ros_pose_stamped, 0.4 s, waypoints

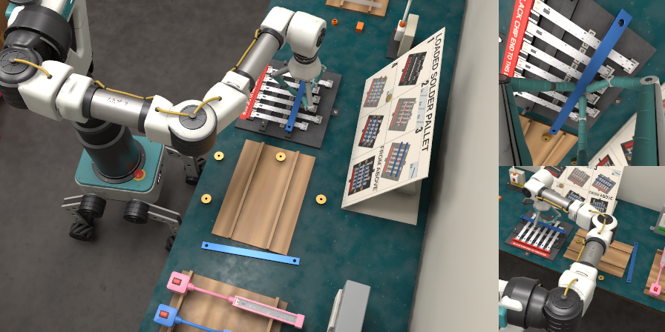R 646 55 20, 0 1 -100, 99 -16 0, 18, tips 0 -19 167, 11 8 166, -11 8 166. Base. Camera 674 -793 1253, -10 45 -89, 99 15 -4
pose: {position: {x: 0.6456, y: 0.0546, z: 0.0196}, orientation: {x: -0.763, y: -0.647, z: -0.005, w: 0.005}}
gripper: {position: 0.0180}
thumb: {thumb_x: 0.0000, thumb_y: -0.0186, thumb_z: 0.1668}
index: {index_x: 0.0114, index_y: 0.0078, index_z: 0.1659}
middle: {middle_x: -0.0111, middle_y: 0.0080, middle_z: 0.1659}
base: {forward: 0.0000, left: 0.0000, turn_left: 0.000}

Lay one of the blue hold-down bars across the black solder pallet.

pose: {position: {x: 0.6463, y: 0.0546, z: 0.0015}, orientation: {x: -0.764, y: -0.645, z: -0.005, w: 0.005}}
gripper: {position: 0.0034}
thumb: {thumb_x: 0.0000, thumb_y: -0.0098, thumb_z: 0.1629}
index: {index_x: 0.0113, index_y: 0.0010, index_z: 0.1638}
middle: {middle_x: -0.0110, middle_y: 0.0012, middle_z: 0.1638}
base: {forward: 0.0000, left: 0.0001, turn_left: 0.000}
